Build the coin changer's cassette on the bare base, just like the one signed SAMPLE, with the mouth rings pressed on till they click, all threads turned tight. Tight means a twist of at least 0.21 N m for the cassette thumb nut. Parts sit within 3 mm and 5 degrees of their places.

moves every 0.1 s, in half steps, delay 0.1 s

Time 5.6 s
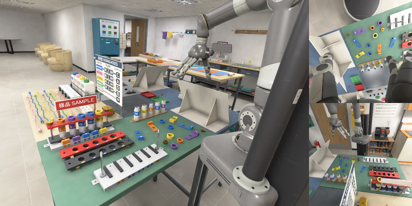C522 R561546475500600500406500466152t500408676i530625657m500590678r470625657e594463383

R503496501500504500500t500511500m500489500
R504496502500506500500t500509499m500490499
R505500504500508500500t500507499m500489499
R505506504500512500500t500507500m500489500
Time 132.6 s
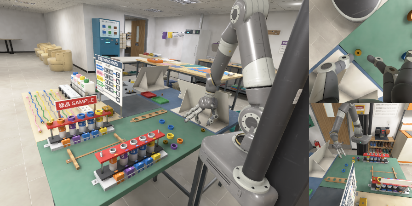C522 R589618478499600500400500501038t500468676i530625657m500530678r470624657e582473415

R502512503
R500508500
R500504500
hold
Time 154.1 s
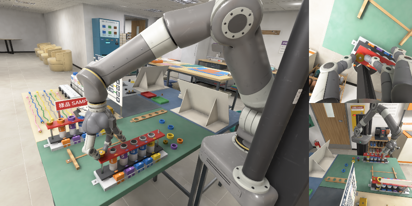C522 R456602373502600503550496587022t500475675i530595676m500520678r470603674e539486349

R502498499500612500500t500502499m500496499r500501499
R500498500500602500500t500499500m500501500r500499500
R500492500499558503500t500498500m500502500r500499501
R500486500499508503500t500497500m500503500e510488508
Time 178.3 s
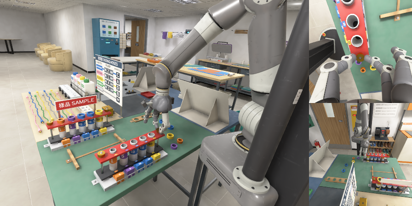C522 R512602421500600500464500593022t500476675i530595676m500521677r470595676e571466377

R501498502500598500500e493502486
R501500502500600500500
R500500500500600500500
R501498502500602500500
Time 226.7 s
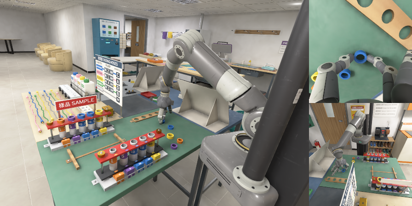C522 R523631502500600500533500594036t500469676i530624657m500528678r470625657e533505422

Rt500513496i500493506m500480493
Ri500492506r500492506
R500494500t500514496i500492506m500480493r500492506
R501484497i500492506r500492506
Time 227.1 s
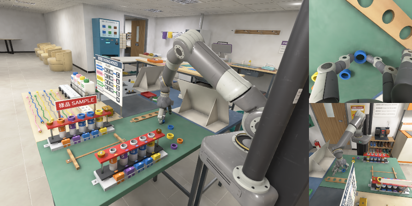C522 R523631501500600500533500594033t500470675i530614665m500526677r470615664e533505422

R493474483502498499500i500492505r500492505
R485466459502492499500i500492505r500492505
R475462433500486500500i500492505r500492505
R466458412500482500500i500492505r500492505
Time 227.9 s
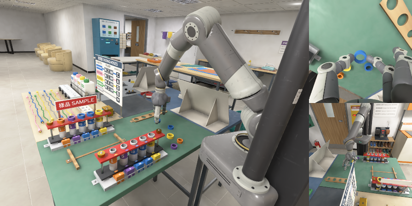C522 R512615472500600501514499599033t500470675i530599675m500527677r470598675e537488399

R459456391497478499500
R456458390499476498500
R456460390499478498500
R458462389497478499500
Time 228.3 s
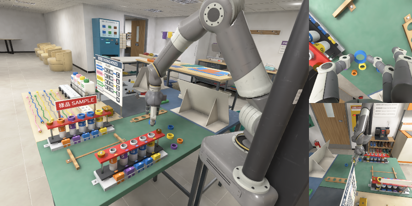C522 R503606448500600501496499600033t500470675i530598676m500527677r470594676e546478383

R458464389497476499500
R457466387499476498500
R455470388499476498500
R455478388499476498500
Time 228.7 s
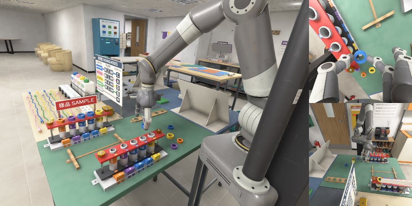C522 R493598423500600501478499598033t500470675i530598676m500527677r470594676e556472373

R461486397497480499500
R466494412497482499500e501500473
R473506434498486501500
R483516456500492500500
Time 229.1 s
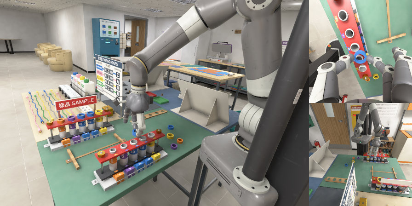C522 R485595402500600500463500593033t500470675i530598676m500527677r470594676e559471366

R493516478499496498500
R498512494498498501500
R500508500
hold
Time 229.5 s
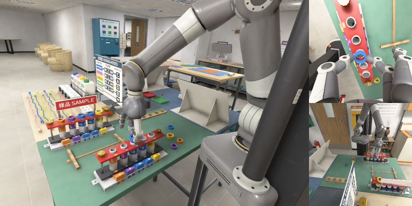C522 R483599397500600500461500592033t500470675i530598676m500527677r470594676e557472364

hold
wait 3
R500502500
R500504500
R503506501
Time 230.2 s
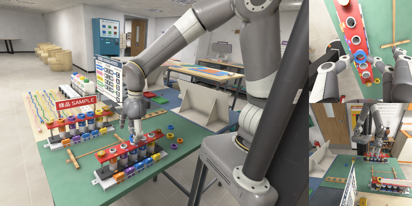C522 R483599397500600500461500592033t500470675i530598676m500527677r470594676e557472364

R503508501
R500510500
R500510500
R500508500
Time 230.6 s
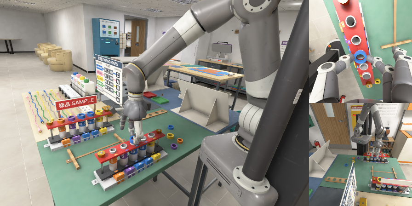C522 R484601397500600500461500592033t500470675i530598676m500527677r470594676e556473364

R500508500
R500508500
R500510500
hold
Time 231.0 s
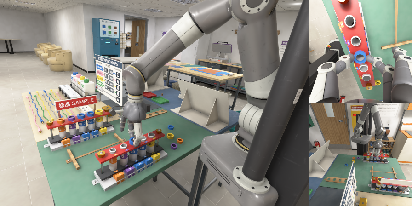C522 R484603397500600500461500592033t500470675i530598676m500527677r470594676e555473364

R501508502
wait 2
R501504502t500507498m500490497
R501502502t500500499m500499500
R501500502t500498500m500501500
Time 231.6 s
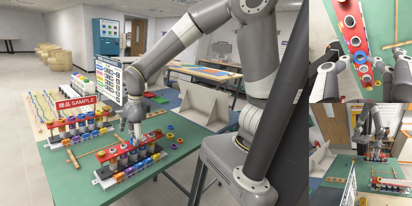C522 R483603397500600500461500592035t500469675i530598676m500527677r470594676e554473364

R500496500t500497500m500502500
R502486499t500497500m500503500
R504474502500498500500t500499500i500502499m500501500r500502499
R517468518500492500500t500495500i500512493m500507500r500513494
R535468535500486500500t500495500i500516490r500520489
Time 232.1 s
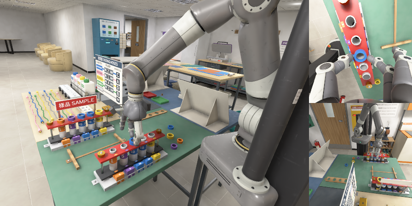C522 R484600397500600500460500592040t500466675i530598676m500530678r470594676e557472364

R558476555500476500500i500516490
R578488571499468498500i500515489m500503500r500515490
R585500578499464498500i500511491r500511492
R587510581502464499500i500508494r500509493
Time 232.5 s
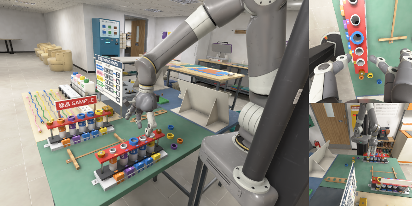C522 R496595409499600500445500583051t500462675i530617664m500536678r470615665e567468371

R588518583502464499500r500505495
R586522587501462497500i500502498r500503497e507500522
R580530589501464497500e488504522
R573538589502466499500i500502498e474510529
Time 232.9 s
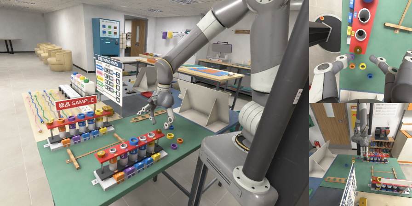C522 R517599430500600500421500561052t500462675i530623659m500537678r470624657e571466379

R568546592502466499500i500504496e459516539
R557552590502468499500r500501500e449524550
R540558575500476500500e447528554
R526560554500482500500
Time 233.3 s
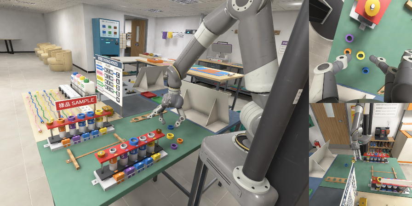C522 R530608448500600500409500542052t500461675i530622659m500537678r470625657e564470387

R513550530503490501500
R503536512
R501522502
R500512500
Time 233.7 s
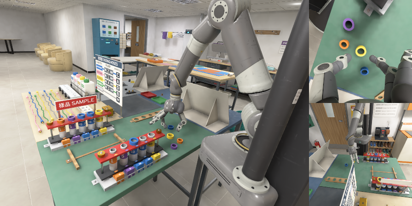C522 R533620456500600499406500534052t500461675i530622659m500537678r470625657e555475396

R500506500
hold
hold
hold
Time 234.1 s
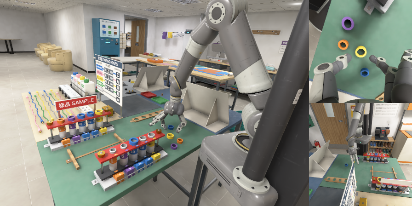C522 R533621456500600500406500534052t500461675i530622659m500537678r470625657e554476397

hold
R498514501
R498528501500498500500t500503500i500503497m500497500
R499538503t500510500m500489500
R501542502t500503500i500502498m500495500r500499501
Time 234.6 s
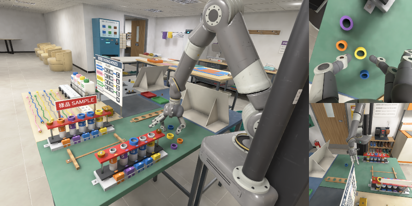C522 R533626456500600500406500533050t500463675i530622660m500535678r470625657e553477399

R500530500t500501500i500503497m500499500r500499500
R500514500t500504500m500496500r500500499
R502504499t500504500m500496500r500501499
hold
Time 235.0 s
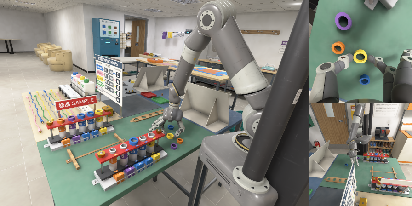C522 R533631457500600500406500533039t500468675i530621661m500530678r470624657e549481403

R500500500t500501500m500496499r500500501
Rt500506498i500501499m500488496r500494506
R500498500t500512497i500497503m500481494r500493506
R500490500t500513496i500493505m500480493r500491508
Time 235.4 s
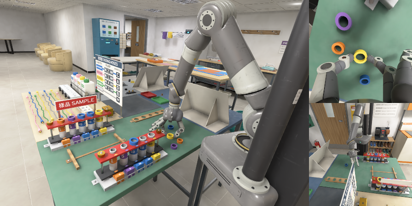C522 R533631456500600500406500533036t500469675i530619662m500528677r470622659e549481403

R500476500t500513496i500493506r500492506
R498456497500502500500t500514496i500492505m500481494r500492506
R493434490i500492505r500492506
R485416477500504500500i500492505r500492505e540464440
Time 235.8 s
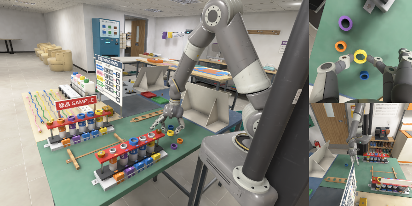C522 R533624456500600500406500534035t500469675i530610668m500527677r470612667e552478400

R472406461500506500500t500513496i500492505
R458410444499508498500i500492504r500498501
R449418430499510498500r500496502
R442434419499512498500i500496502r500495503
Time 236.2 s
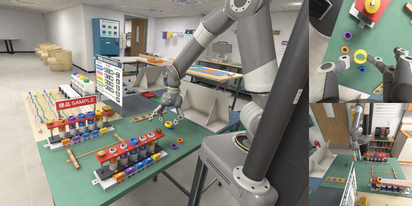C522 R526604446499600501408499539035t500469675i530600674m500527677r470606671e565469386

R436450410499512498500i500495502
R432466408499514498500r500496502
R433482410499514498500
R444498422497512499500
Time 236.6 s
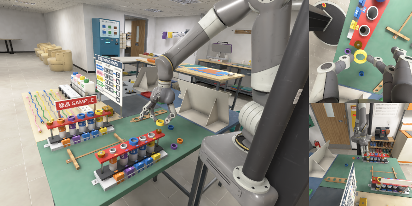C522 R512594426500600501412500548035t500469675i530595676m500527677r470600674e574465378

R454510437498508501500r500498501
R471520459498506501500
R486524478
R496518493
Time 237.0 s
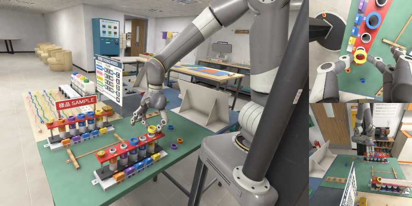C522 R503597414501600500416500554035t500469675i530594676m500527677r470598675e571466375

R501510497
hold
hold
R499500503
